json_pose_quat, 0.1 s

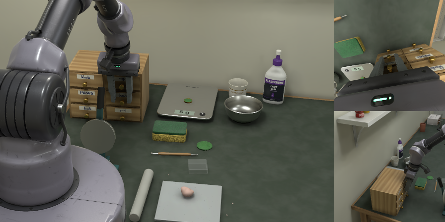R 651 0 842, 20 1 -98, -7 100 0, 36. Camera -734 -372 1600, 86 15 -49, 18 -98 1
{"arm": {"position": [0.651, 0.000, 0.842], "rotation": [0.100, -0.035, 0.994, 0.003], "gripper": 0.036}}

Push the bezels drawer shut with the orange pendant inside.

{"arm": {"position": [0.653, 0.001, 0.842], "rotation": [0.103, -0.035, 0.994, 0.004]}}
